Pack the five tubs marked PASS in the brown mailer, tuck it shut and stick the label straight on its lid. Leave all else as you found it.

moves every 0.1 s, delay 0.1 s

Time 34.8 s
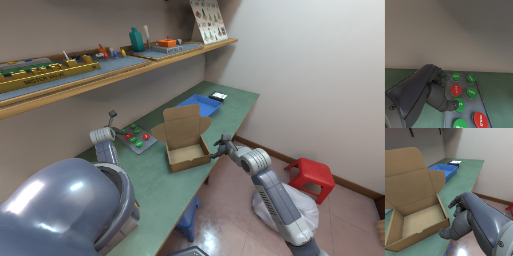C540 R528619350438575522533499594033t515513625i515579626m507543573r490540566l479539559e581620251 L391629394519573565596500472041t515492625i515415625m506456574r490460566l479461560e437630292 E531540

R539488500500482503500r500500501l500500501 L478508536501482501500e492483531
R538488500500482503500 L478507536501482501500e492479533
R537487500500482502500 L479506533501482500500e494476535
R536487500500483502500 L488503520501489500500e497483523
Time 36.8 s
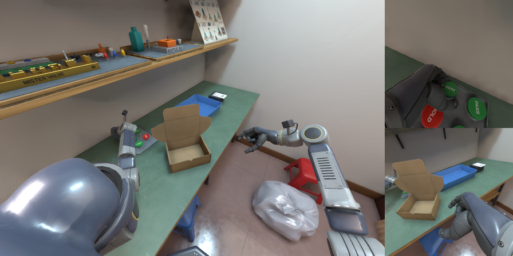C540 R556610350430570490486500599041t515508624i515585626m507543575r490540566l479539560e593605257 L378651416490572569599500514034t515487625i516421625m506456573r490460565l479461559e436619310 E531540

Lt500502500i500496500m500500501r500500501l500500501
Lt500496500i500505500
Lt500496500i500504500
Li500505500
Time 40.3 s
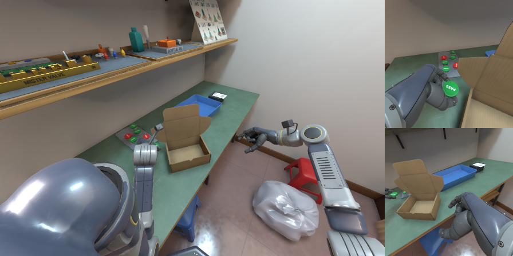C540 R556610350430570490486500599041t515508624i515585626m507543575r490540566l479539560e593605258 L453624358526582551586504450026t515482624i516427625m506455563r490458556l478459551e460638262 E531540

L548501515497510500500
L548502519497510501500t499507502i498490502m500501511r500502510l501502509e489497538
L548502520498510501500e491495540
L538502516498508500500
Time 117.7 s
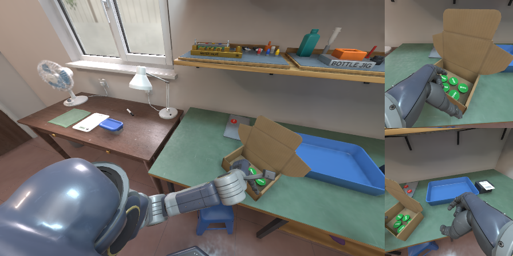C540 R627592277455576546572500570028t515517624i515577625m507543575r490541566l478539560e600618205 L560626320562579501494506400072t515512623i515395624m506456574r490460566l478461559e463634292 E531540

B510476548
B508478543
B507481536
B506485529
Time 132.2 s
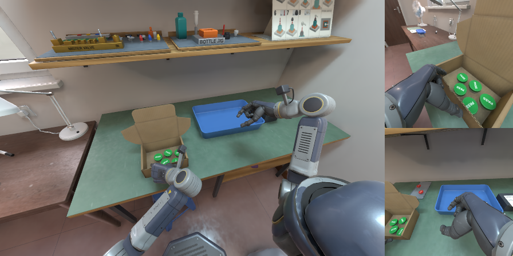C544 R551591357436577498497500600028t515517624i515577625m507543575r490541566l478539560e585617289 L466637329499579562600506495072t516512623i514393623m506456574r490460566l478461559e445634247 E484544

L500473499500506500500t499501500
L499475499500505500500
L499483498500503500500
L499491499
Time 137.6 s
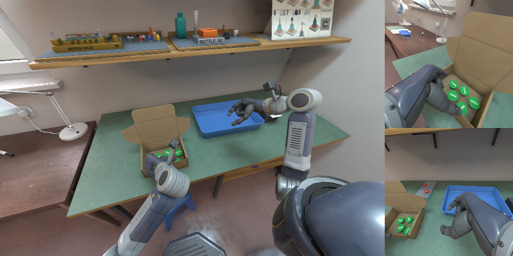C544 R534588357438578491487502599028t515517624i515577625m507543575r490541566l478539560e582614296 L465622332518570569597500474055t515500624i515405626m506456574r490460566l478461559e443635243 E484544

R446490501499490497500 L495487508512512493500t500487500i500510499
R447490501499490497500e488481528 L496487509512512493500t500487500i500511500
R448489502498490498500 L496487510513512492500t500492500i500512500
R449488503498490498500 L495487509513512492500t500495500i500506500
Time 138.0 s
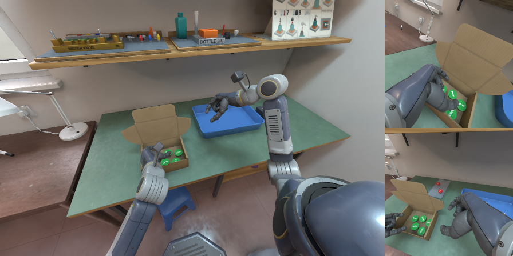C544 R511584357444580479472505596028t515517624i515577625m507543575r490541566l478539560e576606309 L464616337539554575590496456034t515486624i515418625m506456574r490460566l478461559e442637231 E484544

R450487505499490496500 L495487509512513493500t500497500i500505500
R452486507500491495500 L495487510512513493500i500503500
R454484509501492494500 L495487510512512493500t500499500i500502500
R455483510501493493500 L495487510512512492500t500497500i500504500
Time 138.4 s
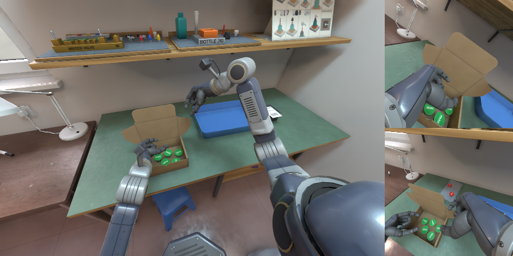C544 R493579360453584472460508591028t515517624i515577625m507543575r490541566l478539560e568597319 L463611341556537574580496441029t515483624i515423625m506456574r490460566l478461559e443637225 E484544

R454483510501493493500e469463521 L496487510513512492500t499500500i500501500
R454484509502493493500e467463517 L496488509512511493500t499500500i500499500
R457484508502493493500e464463513 L497492505507507496500t500501500i500498500
R461485508501494494500 Li500499500
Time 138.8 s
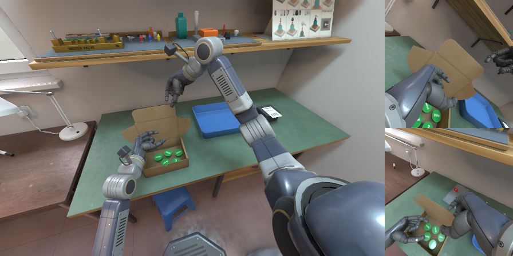C544 R471571365468589468450513586028t515517624i515577625m507543575r490541566l478539560e549576330 L462605346572518568569500427029t515483624i515423625m506456574r490460566l478461559e444637224 E484544

R475490504501496497500
R490496501501499499500
hold
hold
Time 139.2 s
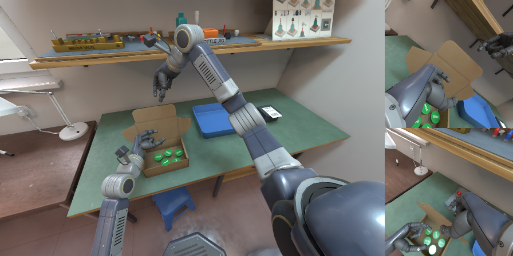C544 R464569367472591468447514584028t515517624i515577625m507543575r490541566l478539560e543570331 L462605346572518567568500427029t515483624i515423625m506456574r490460566l478461559e444637225 E484544

hold
hold
hold
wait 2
R502499498 L501499499
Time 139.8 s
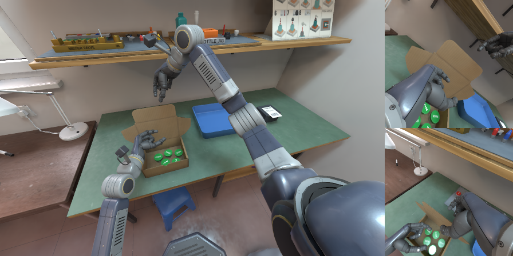C544 R464569367472590468448514584028t515517624i515577625m507543575r490541566l478539560e543570331 L462605346572518567568500427029t515483624i515423625m506456574r490460566l478461559e444637225 E484544

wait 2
R500500499
hold
R496506498 L499498503
R491517496 L497494511
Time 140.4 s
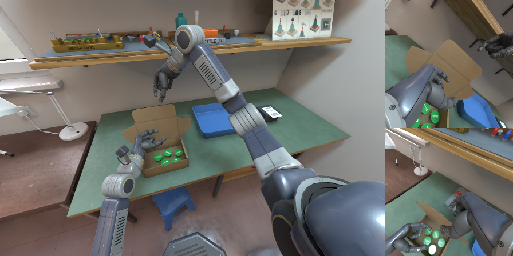C544 R464569367472590468448514584028t515517624i515577625m507543575r490541566l478539560e543571330 L462604346572518567568500427029t515483624i515423625m506456574r490460566l478461559e444637225 E484544

R487526495 L495492516
R485528495 L494492517
R489521491 L495494515
R497509484500500500500 L497496510
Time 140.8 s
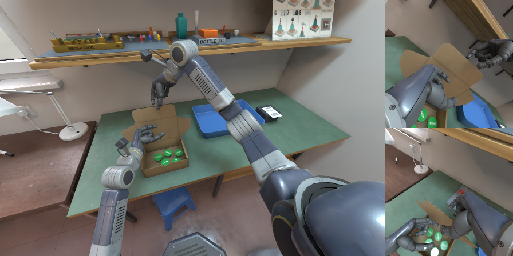C544 R459579365472590468448514584028t515517624i515577625m507543575r490541566l478539560e541577329 L460602352572518567568500427029t515483624i515423625m506456574r490460566l478461559e441637233 E484544

R504502480498500499500
R507500478497501499500e506505499 L501499497
R507500477496501499500e506504499 L504501495
R506502477495501499500e504505499 L508503495
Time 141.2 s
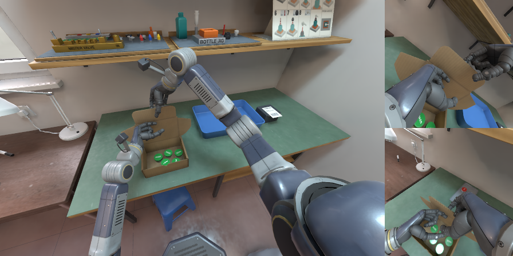C544 R460582356473590465449517584029t515517624i515579625m507543575r490541566l478539560e544581328 L460601355572518567568500427028t515483624i515424625m506456574r490460566l478461559e440636235 E484544

R506505477494501498500i500497500e503507498 L510506496
R506507478494501498500i500495500e502507498 L511508498
R505510479493501498500 L510509499i500496500
R505514480492501498500i501493500 L506511499
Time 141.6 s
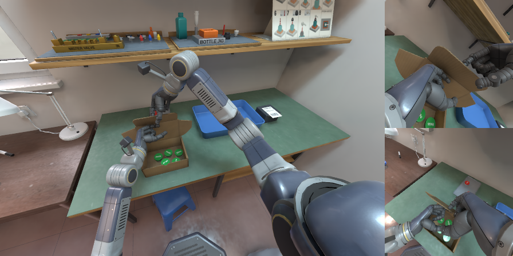C544 R463584347474587459451525584030t515517624i514581625m507543575r490541566l478539560e545585328 L464604353572517568569500427027t515483624i515427625m506456574r490460566l478461559e442637232 E484544

R504517483492502497500i501493500 L502514500i499494500
R503521487491502497500i501493500 L500517502i499493500
R501523492490502497500i500493500 L499520502i499491501
R500525496489503497500 L500524500
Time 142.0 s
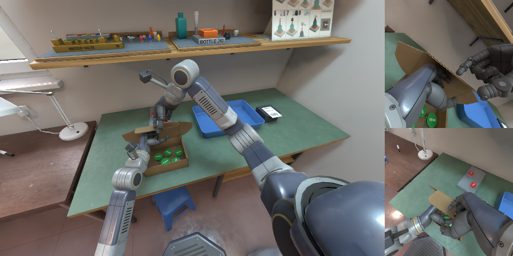C544 R464591341475582449455536582028t515517624i515577626m507543575r490541566l478539560e546591326 L465610353572517567568500427027t515483624i515427625m506456574r490460566l478461559e442637229 E484544

R499524500490503497500i500496500 L502525493i499491501
R499522504491502497500i499500500 L505522482
R505509504494502498500i499504500 L503515474498502502500i500500499
R517489501i499507500e511493503 L497506470495505506500i500504499
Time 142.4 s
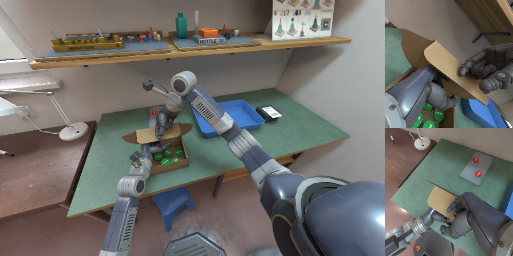C544 R464600341475575439459549577024t515517624i516568625m507543575r490541566l478539560e545594324 L466620348572518567568500427032t515483624i514418626m506456574r490460566l478461559e446637218 E484544

R526474499i499508500e522482507 L493499470493508509500i501505499
R530470498500500500500i499508500e529475508 L493497471493509510500i500503500
R531477504502499503500e537479503 L496499476493509510500
R534489512504498507500i499504500e542492495 L500502483492508511500
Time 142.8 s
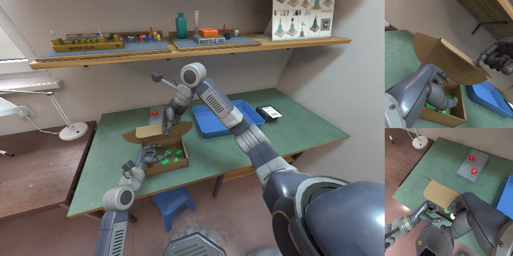C544 R475589341475575439460549578028t515517624i515576625m507543575r490541566l478539560e558585327 L463621335575534556559501420029t515483624i515423625m506456574r490460566l478461559e449636213 E484544

R538500520506498511500i499502501e539509487 L504504489493508512500
R541506525508498513500 L508505494493508512500
R542508526509497514500 L509506496493508513500
R541509526509497514500i501499500 L509506496493508513500
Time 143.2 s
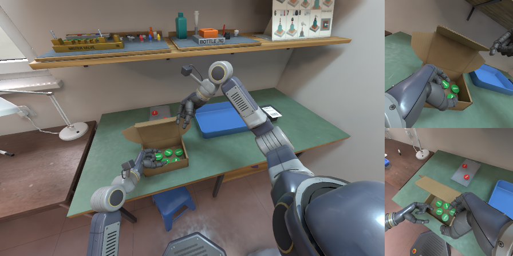C544 R492590351463576446450533580030t515517624i514579626m507543575r490541566l478539560e573593319 L465624330573554542549501413029t515483624i515423625m506456574r490460566l478461559e447637218 E484544

R535512527508497513500i501498500 L508506496494508512500
R527518528507497512500 L507506497494507511500
R518525530506497510500 L507507498495506511500
R508531531505497507500 L507507498496506511500
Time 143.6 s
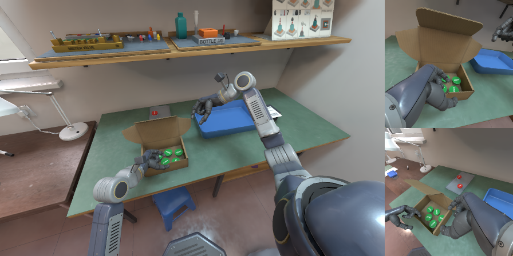C544 R505596364451573453442513580029t515517624i515577626m507543575r490541566l478539560e576602312 L469627329566570528539500408029t515483624i515423625m506456574r490460566l478461559e444637226 E484544

R502534531505497506500 L506507499496506510500
R500534530505497506500 L505507499496505509500
R500526522504498504500 L504505499498504507500
R500513510502499502500 L502502499499502504500
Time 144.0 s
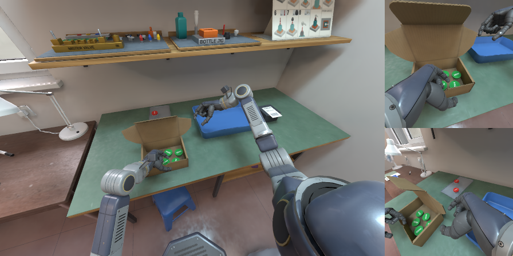C544 R507611378446571455437502578029t515517624i515577626m507543575r490541566l478539560e571604313 L471631328557580518531500405029t515483624i515423625m506456574r490460566l478461559e442637230 E484544

R500503502
hold
R499498499
hold
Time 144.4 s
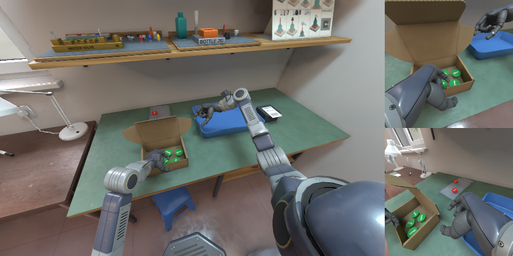C544 R507613380445571455437500577029t515517624i515577626m507543575r490541566l478539560e571604313 L472631328555582517530500405029t515483624i515423625m506456574r490460566l478461559e442637231 E484544

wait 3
R499499498
hold
hold
R499499499
hold
R498499498 L500501499
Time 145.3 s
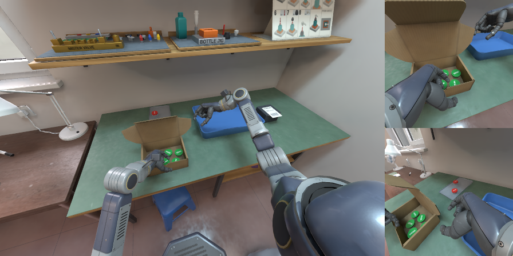C544 R507613380445571455437500577029t515517624i515577626m507543575r490541566l478539560e571604313 L471631328555582517530500405029t515483624i515423625m506456574r490460566l478461559e442637231 E484544

R493501496 L500505499500501500500
R487503494 L499509499
R485503494500501500500 L498510499
R484503494 L499510500500501500500
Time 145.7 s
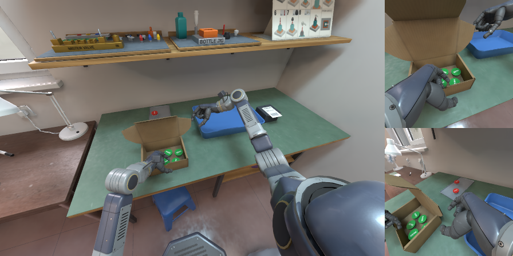C544 R502614379445571456437500578029t515517624i515577626m507543575r490541566l478539560e569606312 L471635328555582517529500404029t515483624i515423625m506456574r490460566l478461559e443637229 E484544

R484504493 L499511500
R487503492500501500500 L499510500
R496502484500503500500 L500507498500500500500l500500501
R505502475500505500500 L500507498
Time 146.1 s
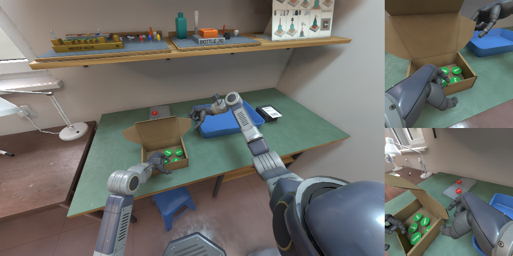C544 R497616375444571457439500579029t515517624i515577626m507543575r490541566l478539560e569610309 L471638329554582517528501404029t515483624i515423625m506456574r490460566l479461558e443637228 E484544

R506502470500509500500 Ll499499502
R502502468500512500500e507526466
R494502468500513500500i500497499e502524466
R487502470500513500500
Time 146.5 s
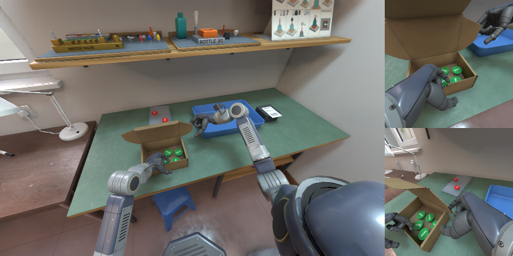C544 R498617362437571468454500589030t515517624i514579626m507543575r490541566l478539560e571621295 L470638329553583517528502404029t515483624i515423625m506456574r490460566l479461559e442637228 E484544

R481501473500513500500i501496499
R476501476499513500500i501497500
R472501480499513500500 Lr499499500l499500502
R470500485500513499500i501496500
